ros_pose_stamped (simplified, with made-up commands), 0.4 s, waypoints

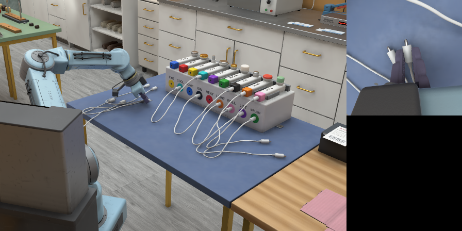R 636 -33 30, 23 -48 -85, -90 -43 0, 12. Camera -834 -489 706, 88 20 -44, 24 -97 2
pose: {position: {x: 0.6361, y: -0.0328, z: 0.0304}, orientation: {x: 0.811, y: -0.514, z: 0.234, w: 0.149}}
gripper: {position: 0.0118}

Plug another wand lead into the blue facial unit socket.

pose: {position: {x: 0.6521, y: -0.0705, z: 0.0578}, orientation: {x: 0.854, y: -0.427, z: 0.223, w: 0.199}}
gripper: {position: 0.0000}
